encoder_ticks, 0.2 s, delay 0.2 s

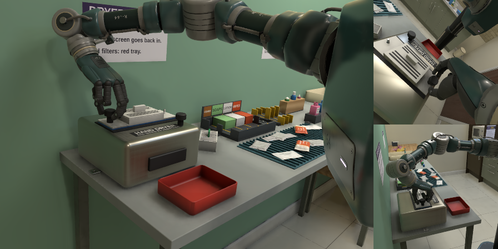R joints 104 39 -121 53 -50 113 32, 542 -318 155, -2 -1 -100, -93 36 1, 37, tips 15 21 124, 24 73 125, 6 73 125, -10 40 66, -21 39 60. Torso joints 706. Base. Camera 221 382 372, 17 -94 -30, -98 -20 8
3228,2493,676,2648,1483,3330,2416,37,15,21,124,24,73,125,6,73,125,-10,40,66,-21,39,60,706,0,0,2048

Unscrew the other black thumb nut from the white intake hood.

3266,2676,700,2804,1606,3029,2978,38,15,21,124,24,73,125,6,73,125,-10,41,66,-21,39,59,706,0,0,2048
